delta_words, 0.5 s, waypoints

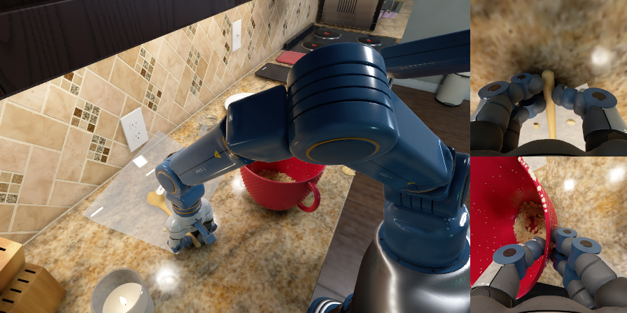R 195 433 582, -51 86 -7, 54 38 75, 1, tips 0 -13 116, 15 11 120, -16 11 120. L -95 563 353, 0 100 0, -74 0 -68, 6, tips 0 15 106, 15 -15 108, -15 -14 109. Camera 1491, 1 66 75, 100 -1 0

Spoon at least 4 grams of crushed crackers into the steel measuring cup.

R right 0 tipaway 0 close 1t500506497i499496498m499498499 L right 13 up 1 near 14 tipaway 0 close 2t500499499i500500499m500501499
